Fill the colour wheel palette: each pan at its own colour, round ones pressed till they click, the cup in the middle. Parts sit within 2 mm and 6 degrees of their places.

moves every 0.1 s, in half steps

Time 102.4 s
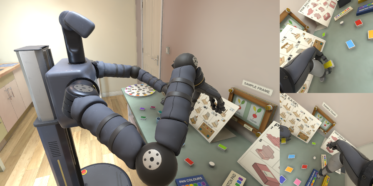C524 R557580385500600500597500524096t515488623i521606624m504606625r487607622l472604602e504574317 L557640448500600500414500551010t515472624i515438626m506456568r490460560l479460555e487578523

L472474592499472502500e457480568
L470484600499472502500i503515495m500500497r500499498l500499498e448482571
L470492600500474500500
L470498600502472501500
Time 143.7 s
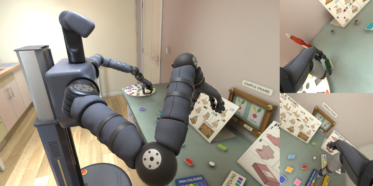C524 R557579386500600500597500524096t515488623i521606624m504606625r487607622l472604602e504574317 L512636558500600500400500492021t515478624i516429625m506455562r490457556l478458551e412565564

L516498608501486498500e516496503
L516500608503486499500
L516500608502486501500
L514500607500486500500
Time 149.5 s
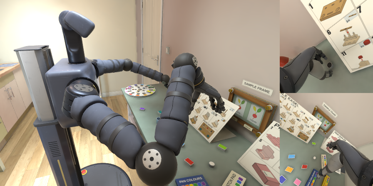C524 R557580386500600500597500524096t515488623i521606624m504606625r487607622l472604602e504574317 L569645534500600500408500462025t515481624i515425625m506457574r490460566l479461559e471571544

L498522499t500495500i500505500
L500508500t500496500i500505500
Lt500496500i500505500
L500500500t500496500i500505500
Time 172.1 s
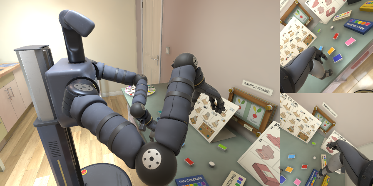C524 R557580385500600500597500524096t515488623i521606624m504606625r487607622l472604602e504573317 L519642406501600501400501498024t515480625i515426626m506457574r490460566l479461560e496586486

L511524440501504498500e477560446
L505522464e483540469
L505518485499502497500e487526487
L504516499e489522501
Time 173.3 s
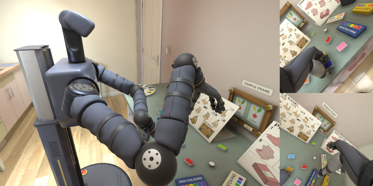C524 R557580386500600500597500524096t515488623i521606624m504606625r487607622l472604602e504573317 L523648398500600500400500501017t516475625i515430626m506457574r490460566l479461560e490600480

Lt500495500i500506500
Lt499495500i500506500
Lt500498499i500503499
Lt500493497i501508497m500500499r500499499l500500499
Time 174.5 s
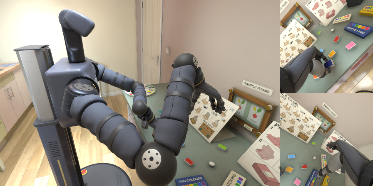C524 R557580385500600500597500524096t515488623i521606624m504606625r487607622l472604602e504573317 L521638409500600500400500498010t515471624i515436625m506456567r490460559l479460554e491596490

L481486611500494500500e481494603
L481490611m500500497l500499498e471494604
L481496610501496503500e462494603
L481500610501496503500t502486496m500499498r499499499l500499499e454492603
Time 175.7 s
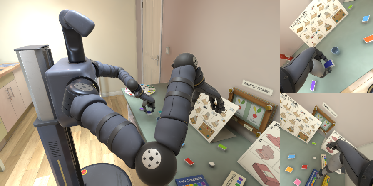C524 R557580386500600500597500524096t515488623i521606624m504606625r487607622l472604602e504573317 L510636481500600500401500488010t516471624i515436625m507455563r490457556l478458551e451587553

L481500610500494500500e397450553
L481500610500494500500
L481500610500496500500
L481498610500496500500
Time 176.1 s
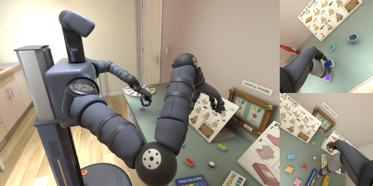C524 R557580386500600500597500524096t515488623i521606624m504606625r487607622l472604602e504573317 L506636505500600500401500484010t516471624i515436625m507455563r490457556l478458551e429576562

L481500611500494500500
L481500611500494500500
L481500611500496500500
L481500610500496500500
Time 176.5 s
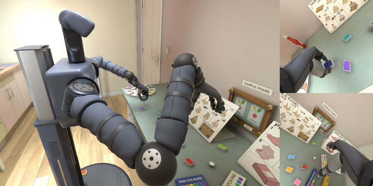C524 R557580386500600500597500524096t515488623i521606624m504606625r487607622l472604602e504573317 L503636526500600500402500481010t516471624i515436625m507455563r490457556l478458551e410567564

L481500610500494500500
L481500610
L481500611502496501500
L481498611502494501500
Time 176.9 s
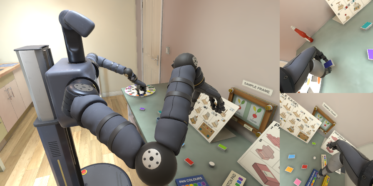C524 R557580386500600500597500524096t515488623i521606624m504606625r487607622l472604602e504573317 L498636553500600500403500477010t516471624i515436625m507455563r490457556l478458551e400561563

L481498610501494498500
L481500610501496498500
L481500610500496500500
L481500610500494500500
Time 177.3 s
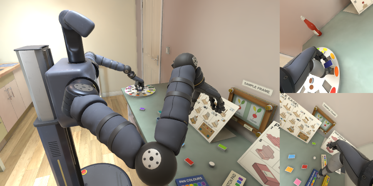C524 R557579386500600500597500524096t515488623i521606624m504606625r487607622l472604602e504573317 L495636576500600500404500474010t516471624i515436625m507455563r490457556l478458551e397559562

L481500610
L481500610502496501500
L481500610502496501500
L481500610502496501500
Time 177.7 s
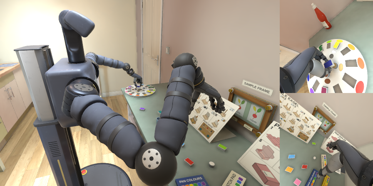C524 R557579386500600500597500524096t515488623i521606624m504606625r487607622l472604602e504573317 L491636600500600500405500470010t516471624i515436625m507455563r490457556l478458551e400561563

L481504611500496500500
L482508608500494500500
L483516593e556526508
L487522573502496501500
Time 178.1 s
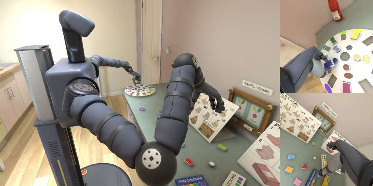C524 R557579386500600500597500524096t515488623i521606624m504606625r487607622l472604602e504573317 L488637620500600499406500467010t516471624i515436625m507455563r490457556l478458551e410567564

L492520550
L493520527502498501500
L496510511
L497504503502498501500
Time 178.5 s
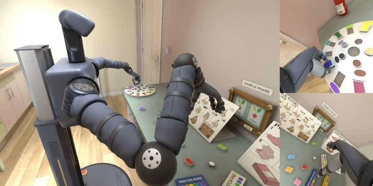C524 R557580386500600500597500524096t515488623i521606624m504606625r487607622l472604602e504573317 L486642630500600500406500466010t516471624i515436625m507455563r490457556l478458551e417570564

hold
hold
L499500502
L499502504500498500500
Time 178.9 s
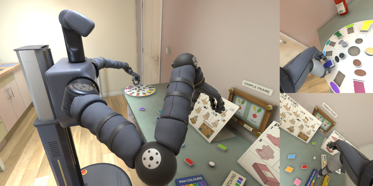C524 R557580386500600500597500524096t515488623i521606624m504606625r487607622l472604602e504573317 L486642630500600500406500465010t516471624i515436625m507455563r490457556l478458551e417570564

L499508502
L500514500
hold
L500504500
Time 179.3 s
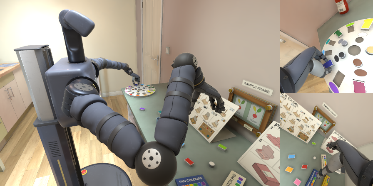C524 R557580386500600500597500524096t515488623i521606624m504606625r487607622l472604602e504573317 L486644630500600500407500464010t516471624i515436625m507455563r490457556l478458551e418571564

hold
hold
hold
Lt500493498i501507498
Lt500499500i500500501
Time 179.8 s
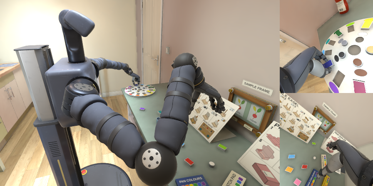C524 R557580386500600500597500524096t515488623i521606624m504606625r487607622l472604602e504573317 L486644630500600500407500464011t515472624i515436625m507455563r490457556l478458551e418571564

Lt500501500i500498500
L501498498t500503500i500497500
L501484496500504500500t500504500i500497499
L503468490500510500500t500508500i500493500m500501503r500501502l500501501
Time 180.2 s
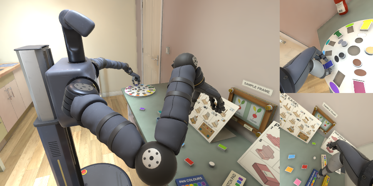C524 R557580386500600500597500524096t515488623i521606624m504606625r487607622l472604602e504573317 L486643630500600500406500465015t515474624i515433625m507455563r490457556l478458551e417571564

L509464471500518500500t500512500i500487500m500501506r500504503l500500503
L519470447500526500500t500510500m500500506r500501505l500501504
L528480421500532500500m500500506r500501504
L534488402500534500500t500503500m500500505r500499505l501502505
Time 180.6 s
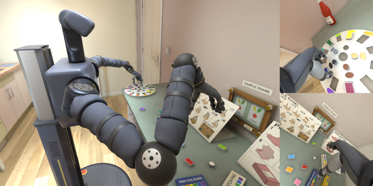C524 R557580386500600500597500524096t515488623i521606624m504606625r487607622l472604602e504573317 L490637619500600501402500483033t515486624i515420626m507456570r490459561l478459555e412567564

L537494392498534499500m500500504l501502503
L539498393498534499500r500500503l501501503
L539500393500534500500r500500502
L539500393500534500500
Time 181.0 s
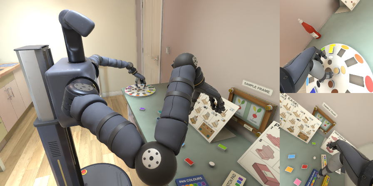C524 R557580386500600500597500524096t515488623i521606624m504606625r487607622l472604602e504573317 L498636596500600501400500508034t515487624i515420625m507456574r490459565l479461559e408565564

L539500393498534499500r500501501
L539500393497534501500
L539500393497532501500
L539500393500532500500e526504504
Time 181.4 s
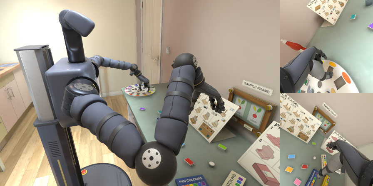C524 R557579386500600500597500524096t515488623i521606624m504606625r487607622l472604602e504573317 L506636573500600500405500532034t515487624i515420625m507456574r490460566l479461559e411566564

L539500393500534500500
L539498393498534499500
L537500392498534499500
L539500393500534500500
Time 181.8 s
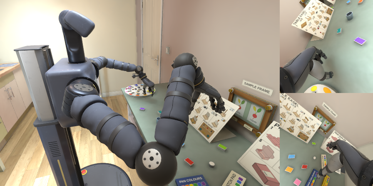C524 R557579386500600500597500524096t515488623i521606624m504606625r487607622l472604602e504573317 L515636547500600500418500558034t515487624i515420625m507456574r490460566l479461559e419569564

L539500393500534500500
L539500393500532500500
L539500393500532500500
L539500393500534500500e574516484
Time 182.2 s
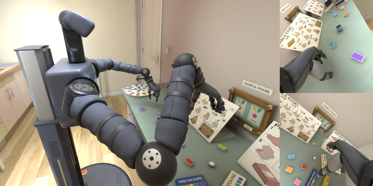C524 R557579386500600500597500524096t515488623i521606624m504606625r487607622l472604602e504573317 L523636524500600501435499576034t515487624i515420625m507456574r490460566l479461559e432573562

L539504393498534499500e578516479
L538510397498532499500e580518473
L531518409500532500500
L525522428500530500500
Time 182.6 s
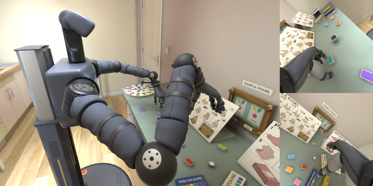C524 R557580386500600500597500524096t515488623i521606624m504606625r487607622l472604602e504573317 L530639503500600500456499590034t515487624i515420625m507456574r490460566l479461559e449577557

L515524452500522500500
L509520473500512500500
L506516489
L506512496498502499500
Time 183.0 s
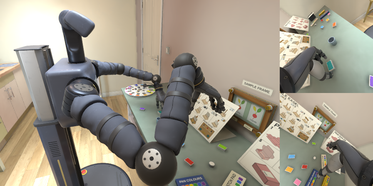C524 R557580386500600500597500524096t515488623i521606624m504606625r487607622l472604602e504573317 L532643497500600500463500593034t515487624i515420625m507456574r490460566l479461559e455581553

hold
L502502501
hold
hold
L500512500t500496500i500504500
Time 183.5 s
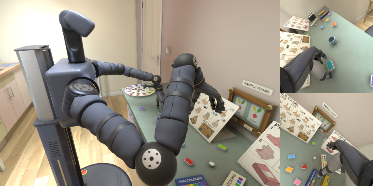C524 R557580386500600500597500524096t515488623i521606624m504606625r487607622l472604602e504573317 L533644497500600500463500593034t515487624i515420625m507456574r490460566l479461559e456581552

L502524501t500495500i500505500
L502522501t500495500i500505500
L500510500t500496500i500505500
Lt500496500i500505500
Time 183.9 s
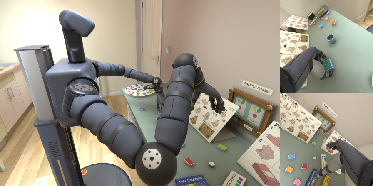C524 R557580386500600500597500524096t515488623i521606624m504606625r487607622l472604602e504573317 L533648497500600500463500593025t515481624i515427626m507456574r490460566l479461559e456583551

L500500500501502498500t500496500i500506500
Lt500496500i500506500
L500500500500500500500t500498499i500503499
Lt500492499i501508498m500500499r500499499l500500499
L499496502t501487498i502512497m500500497r500500497l500500497
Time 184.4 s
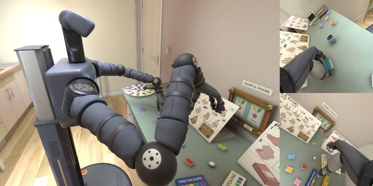C524 R557580386500600500597500524096t515488623i521606624m504606625r487607622l472604602e504573317 L533648497500600500464500593021t515479624i515430625m507456573r490460565l479461559e456583551

L499482504500496500500t501485497i502513497l501500497
L498468508500488500500t501485497i502515497m500500497r500500497
L495458523500478500500m500500497r500500497l501499498
L493456542500468500500m500500497l500500498
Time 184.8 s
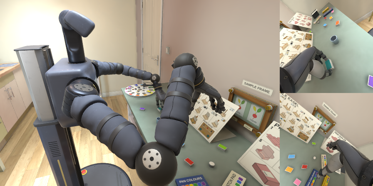C524 R557580386500600500597500524096t515488623i521606624m504606625r487607622l472604602e504573317 L532641501500600500453500588020t515478624i516430626m507456569r490460561l479460555e453580554

L490464564500464500500i501515496m500500497r500500497l500500498e451466528
L485474579500462500500m500500497l500500498
L484484587500462500500m500500497r500499497l500499498
L484494589500462500500
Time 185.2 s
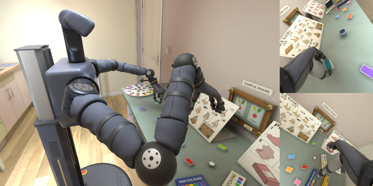C524 R557580386500600500597500524096t515488623i521606624m504606625r487607622l472604602e504573317 L529636518500600500430500572020t515479624i515430625m507456565r490459558l479460553e442574560

L486498590500462500500m500499497l500499499
L486498588500462500500r499499499l500499499
L484500587500462500500
L484500589500462500500
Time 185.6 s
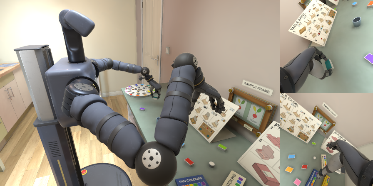C524 R557580386500600500597500524096t515488623i521606624m504606625r487607622l472604602e504573317 L526636537500600500413500549021t515479624i514430625m507455563r490459557l478459552e431572563

L486500590502462501500r500499499l500499499
L486500588502460501500
L486500588500460500500
L484498587500462500500e478486503
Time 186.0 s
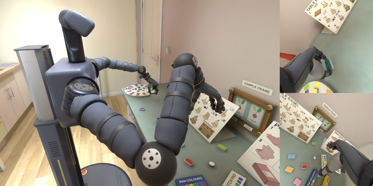C524 R557580386500600500597500524096t515488623i521606624m504606625r487607622l472604602e504573317 L524636556500600500402500522021t515479624i514430625m507455563r490458556l478458551e424570564

L484500587500462500500e482486503
L484498587501462498500
L484500587502462501500
L486500588502462501500
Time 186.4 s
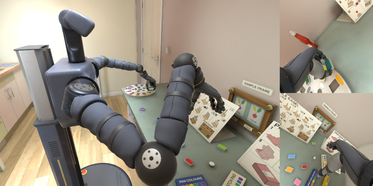C524 R557579386500600500597500524096t515488623i521606624m504606625r487607622l472604602e504573317 L521635575500600500400500493021t515479624i514430625m507455563r490458556l478458551e420568564

L484500587500462500500
L484500589500462500500
L484500589500462500500
L487500586502462501500
